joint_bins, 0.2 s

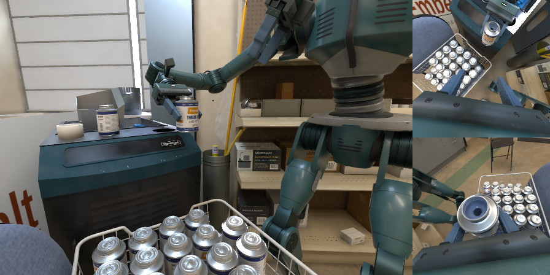R joints 19 59 -17 89 112 -88 -83, 415 -304 897, -3 79 -62, 100 3 0, 64. L joints 100 16 -91 113 -95 60 -151, 367 -107 1033, 16 -49 -85, -95 -31 0, 72. Torso joints 391. Camera 744 141 941, -65 -73 -20, -74 67 -1

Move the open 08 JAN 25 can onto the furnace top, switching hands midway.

121 140 141 113 136 131 126 125 132 155 135 149 140 134 121 179 129
